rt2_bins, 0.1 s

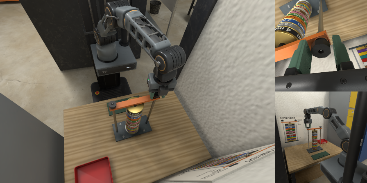R 604 122 362, -1 1 -100, 22 97 1, 39. Base. Camera 852 -89 807, -52 25 -82, 33 94 8

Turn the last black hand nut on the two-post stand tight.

0 128 128 128 128 128 128 255 128 128 128
